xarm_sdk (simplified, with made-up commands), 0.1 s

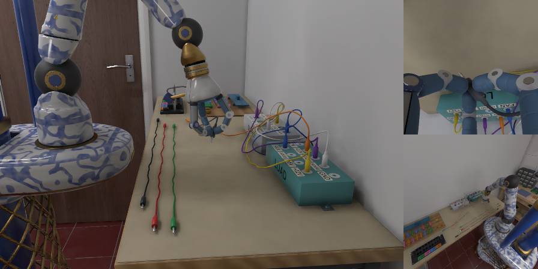R 452 -93 963, 24 -13 -96, 73 68 9, 8, tips 0 -12 131, 11 5 132, -12 5 132. Base. Camera 361 -862 1215, 8 95 -31, 100 -8 0
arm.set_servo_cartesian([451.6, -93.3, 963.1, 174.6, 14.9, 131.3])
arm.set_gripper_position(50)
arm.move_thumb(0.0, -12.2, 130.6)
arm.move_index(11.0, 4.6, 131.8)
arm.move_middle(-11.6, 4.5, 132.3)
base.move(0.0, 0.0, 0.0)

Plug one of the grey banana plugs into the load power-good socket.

arm.set_servo_cartesian([495.5, -99.8, 977.2, 163.8, 13.2, 118.2])
arm.set_gripper_position(0)
arm.move_thumb(0.0, -12.2, 131.5)
arm.move_index(2.6, 3.3, 126.4)
arm.move_middle(-2.7, 2.6, 127.4)
